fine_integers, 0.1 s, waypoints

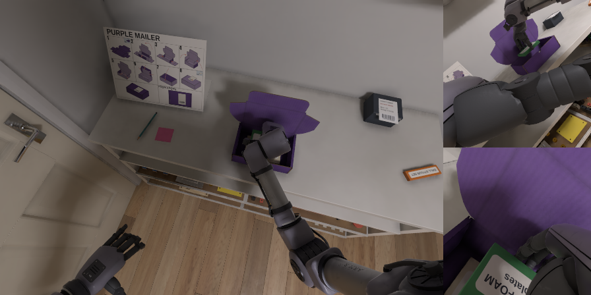R 481 -330 915, 0 0 -100, 77 -63 0, 75, tips 15 4 124, 25 94 126, 5 94 125, -15 94 122, -37 89 109. L 300 220 970, 13 -23 -97, -49 83 -26, 77, tips 120 4 40, 24 -89 123, 5 -87 120, -14 -84 117, -42 -112 96. Base. Camera 215 -26 1662, 38 -18 -91, -42 -91 0
48062,-33000,91535,-28363,-13434,52,7451,1534,422,12440,2477,9374,12600,500,9372,12514,-1499,9390,12170,-3687,8895,10879,29981,22039,96972,-7993,29440,-3908,7663,11994,353,3990,2439,-8881,12287,500,-8739,11993,-1423,-8438,11676,-4202,-11229,9589,0,0,0

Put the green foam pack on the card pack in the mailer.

48156,-33043,91335,-28351,-13468,-50,5985,1556,1943,12423,2402,8816,12635,500,8718,12506,-1501,9008,12240,-3694,8969,10870,30039,22068,96997,-8159,29403,-3885,7617,12015,360,4021,2438,-8860,12348,500,-8634,12088,-1435,-8528,11761,-4214,-11383,9441,10,-33,6
